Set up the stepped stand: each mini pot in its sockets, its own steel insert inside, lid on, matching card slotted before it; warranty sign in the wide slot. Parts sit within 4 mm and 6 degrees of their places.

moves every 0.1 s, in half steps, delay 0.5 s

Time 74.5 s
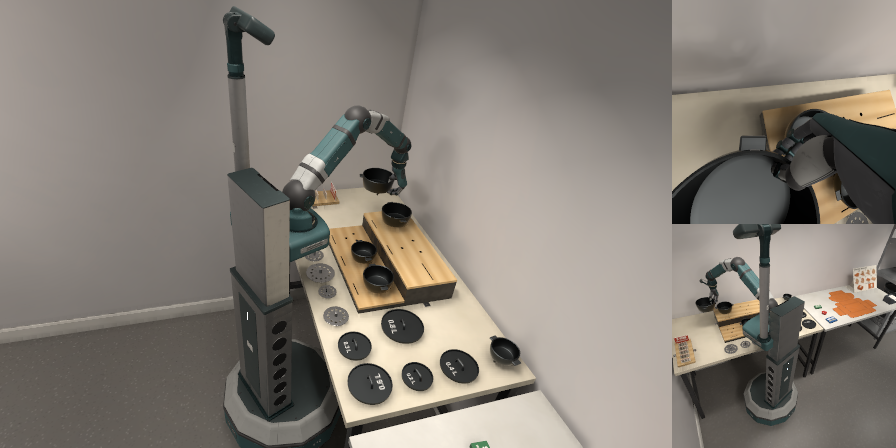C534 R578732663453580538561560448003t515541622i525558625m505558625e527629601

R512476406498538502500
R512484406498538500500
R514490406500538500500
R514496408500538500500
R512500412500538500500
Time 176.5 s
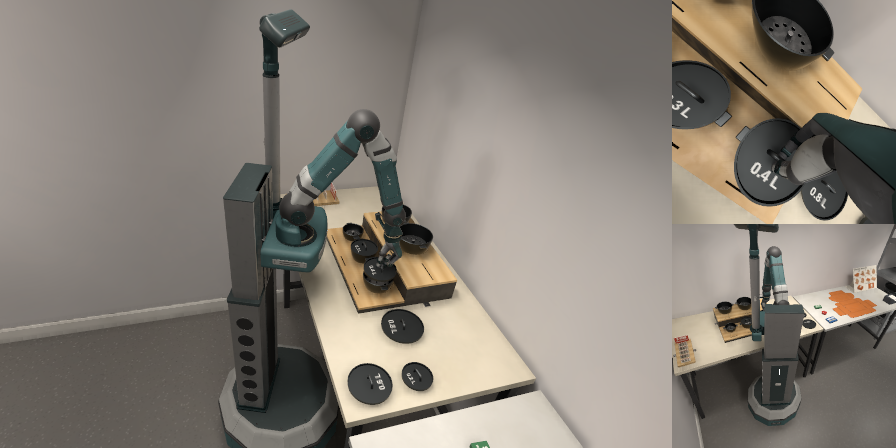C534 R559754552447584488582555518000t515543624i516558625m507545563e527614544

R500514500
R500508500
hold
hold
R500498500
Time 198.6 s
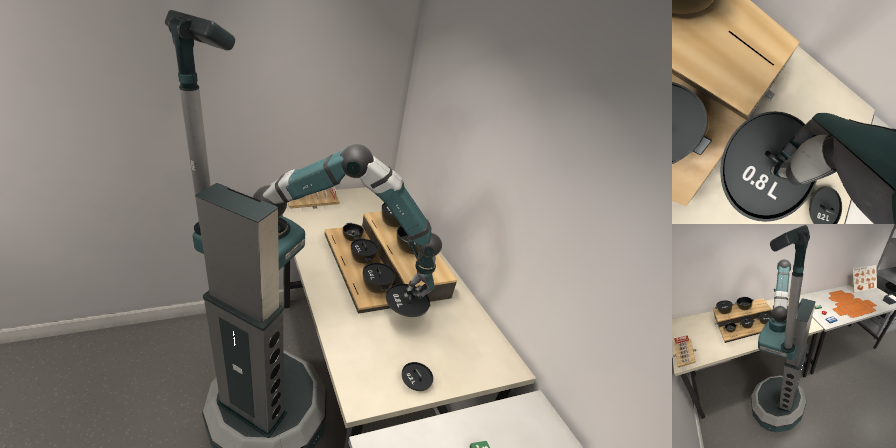C534 R581750513444582493582557507000t515540624i516556626m506544564e523634526

R524470608500494498500
R522480610500494498500
R522488610
R524492612502498498500
R522498612502496498500
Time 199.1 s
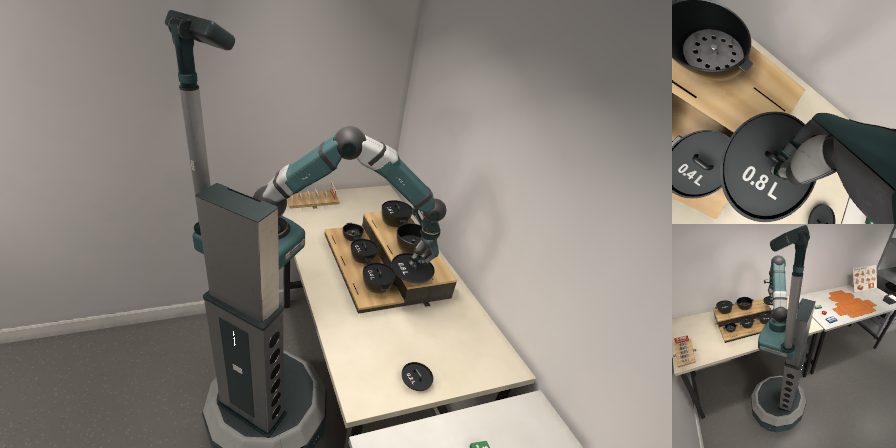C534 R585734537444583491582556511000t515540624i516556626m506545562e518625537

R522502610
R522506610
R522508608502498498500
R518508590
R513506568
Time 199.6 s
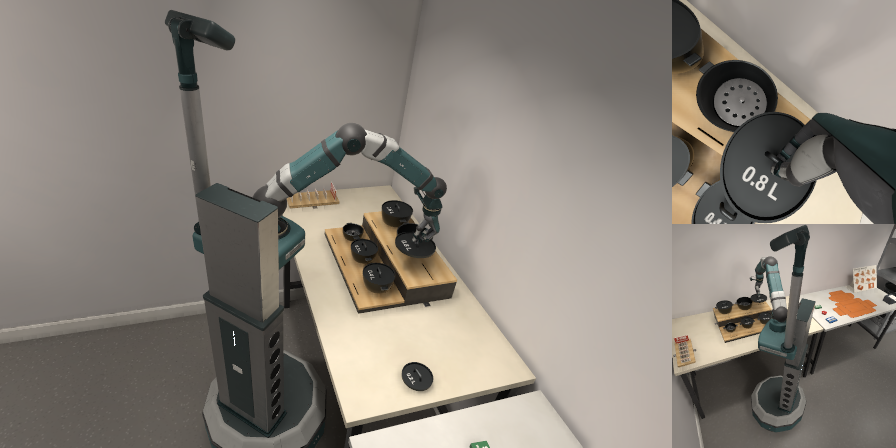C534 R592730566446583489582555515000t515540624i516556626m506545562e520627551

R507502536
R502498512
hold
hold
hold
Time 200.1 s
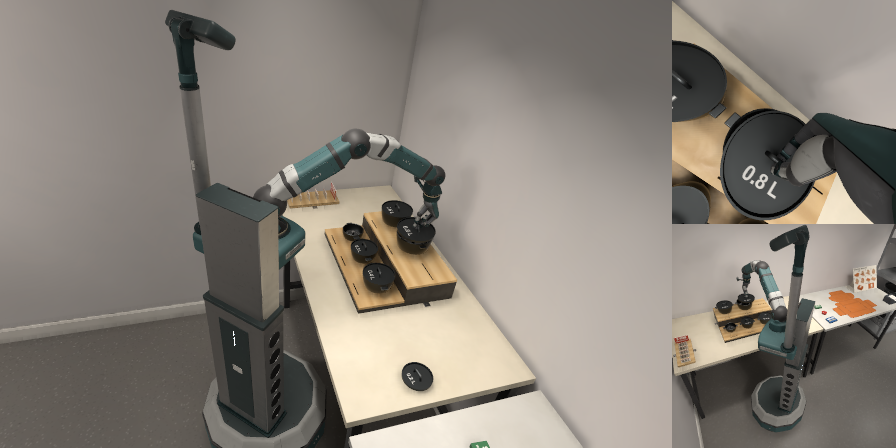C534 R597733593446584489582555518000t515540624i516556626m506545562e525637564

R502506498502506498500
R502516498502510496500
R500520498
R500516500
R500514500
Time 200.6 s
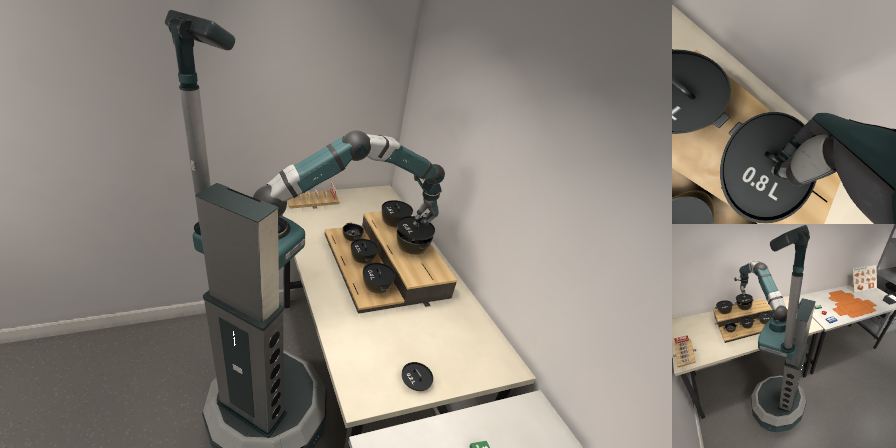C534 R598734596446584489582555518000t515540624i516556626m506545562e525639566

R500510500
R500504500
hold
R500496500
hold
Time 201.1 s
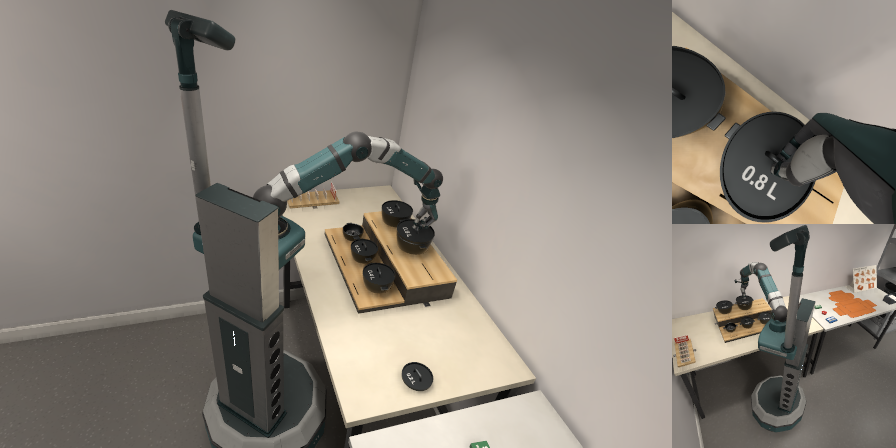C534 R598738596447585493583553514000t515540624i516556626m506545562e526640566

hold
hold
hold
R498498500
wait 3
R498498498t501505498i501492497
Rt501500500i500500501
Rt500498500i500502500
R500494500t500496500i500504500
R508480502t500491500i499508499m500500502
R514466498500502500500i499508498m500497504
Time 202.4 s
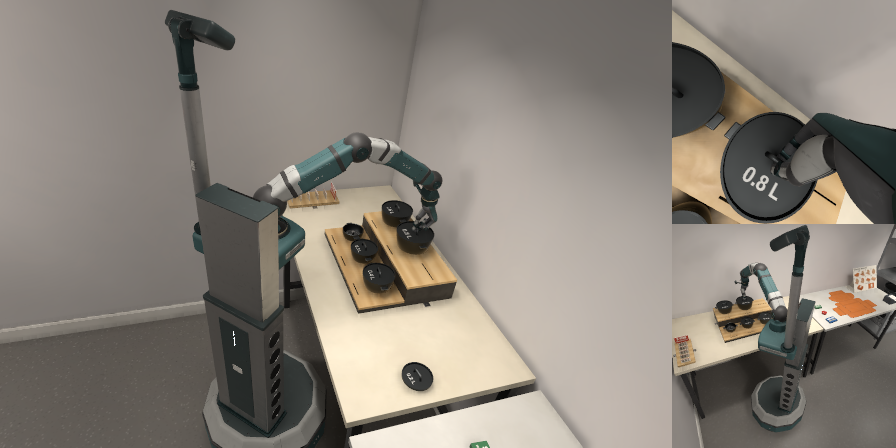C534 R598740596447585493584553515000t515540624i516555626m506545562e526641566

R512464476500504498500t500495500i499505498m500499507
R505468450502506496500i500501500m500500504
R503482420502510494500i500498501m500500503
R502500396502514494500m500501504
R504514388500514494500
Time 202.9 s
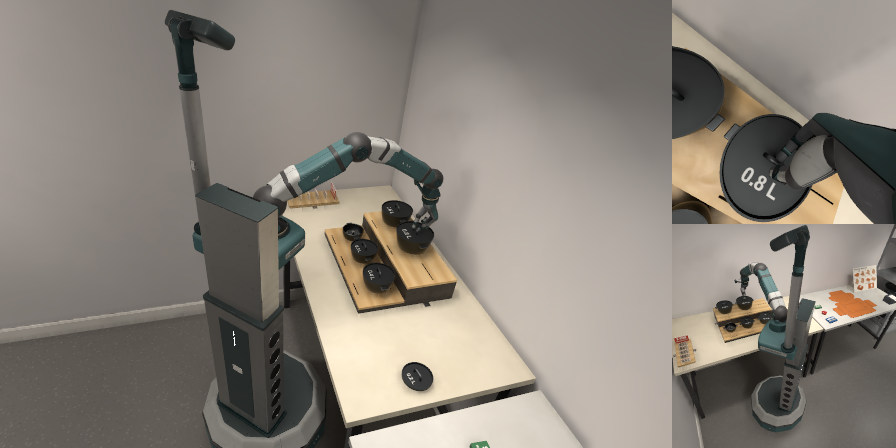C534 R599737596448585493584553514005t515534624i515562626m507545564e526641566

R504520388500514492500m500501504
R502522388500516492500
R502524388500516492500
R502528390500514492500
R502530390498514492500
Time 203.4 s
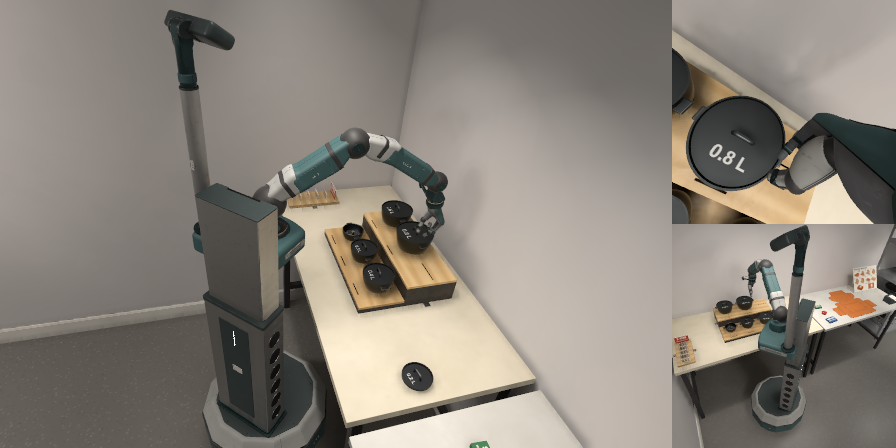C534 R601733577451587498587549507008t515531624i515564626m507543571e524634558

R502530390498514492500
R502532388498514492500
R502534388498516492500
R502534390498516492500
R502534392496514492500
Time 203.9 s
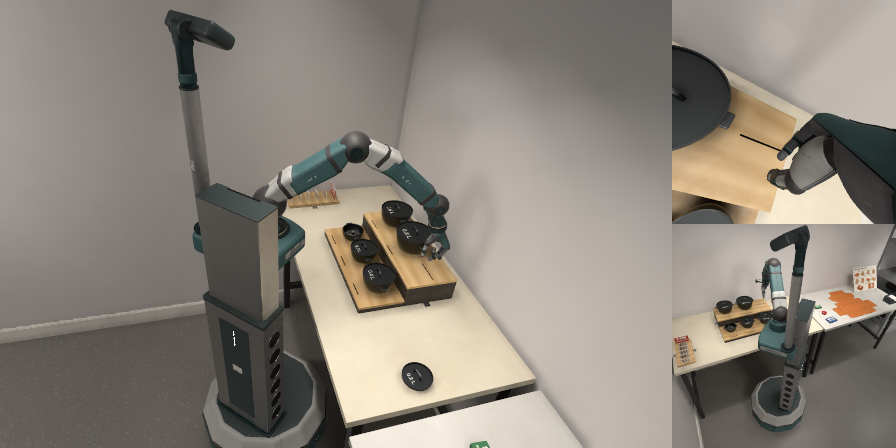C534 R602740548458590504590543495008t515531624i515564626m507544574e523631544

R502534392496512492500
R502534390496514492500
R502536390496514492500
R502536392496512492500
R502536392496512494500
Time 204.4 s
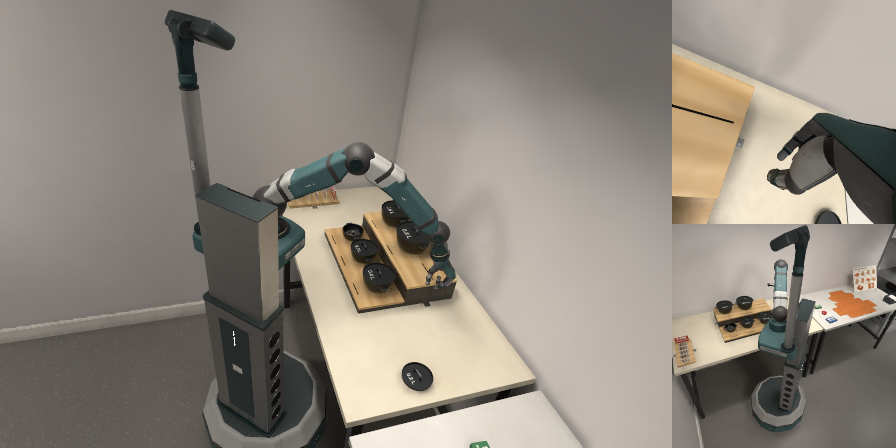C534 R603749519465593508591536481008t515531624i515564626m507544574e525634531

R500536392494512494500
R500538392494510492500
R502538394494510492500
R502536398494510494500
R500530412494508494500
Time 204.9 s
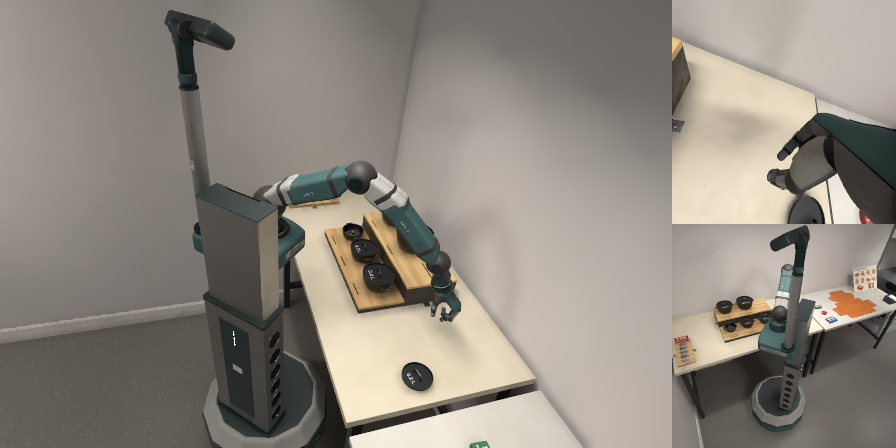C534 R604758491472596509590529468008t515531624i515564626m507544574e527643517

R499524432496506496500
R499512462
R500504486498502498500
hold
hold
